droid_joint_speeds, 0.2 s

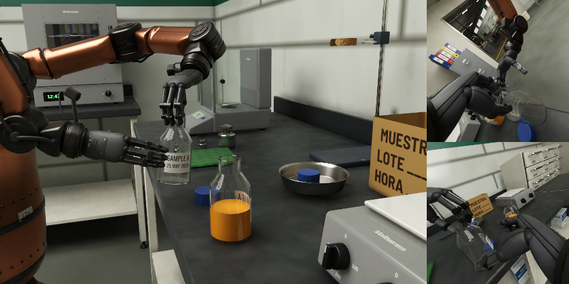R joints -21 52 -9 115 -22 -52 73, 542 99 128, 21 91 -35, 97 -23 -1, 81, tips 13 -11 103, 18 89 104, 3 90 105, -11 90 102. L joints 44 60 65 70 -22 68 -77, 556 174 170, 2 -25 -97, -11 96 -25, 29, tips 13 -16 105, 18 -57 105, 3 -60 106, -10 -53 103. Torso joints 149. Camera 1016 -453 310, -49 84 -24, 87 50 -3

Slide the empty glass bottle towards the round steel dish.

[0.16, 0.00, -0.15, -0.19, 0.00, 0.07, 0.14, 0.00, 0.000, 0.000, 0.000, 0.000, 0.000, 0.000, 0.000, 0.000, 0.000, 0.000, 0.000, 0.000, -0.05, -0.17, -0.15, 0.00, -0.02, -0.61, 0.58, 0.82, 0.000, 0.000, 0.000, 0.000, 0.000, 0.005, 0.000, 0.000, 0.000, 0.000, 0.000, 0.000, -0.005]
